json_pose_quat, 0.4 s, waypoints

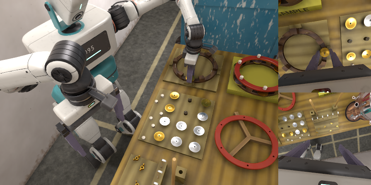R 470 -200 318, 0 0 -100, 0 -100 0, 128. L 395 352 38, 0 0 -100, 37 -93 0, 43. Base. Camera 782 -298 820, -50 41 -76, 72 69 -11
{"right": {"position": [0.470, -0.200, 0.318], "rotation": [0.000, -1.000, 0.001, 0.000], "gripper": 0.128}, "left": {"position": [0.395, 0.352, 0.038], "rotation": [0.001, 0.982, 0.189, -0.001], "gripper": 0.043}, "base": [0.000, 0.000, 0.000]}

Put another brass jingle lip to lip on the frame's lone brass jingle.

{"left": {"position": [0.395, 0.352, 0.035], "rotation": [0.001, 0.982, 0.189, 0.001], "gripper": 0.058}}
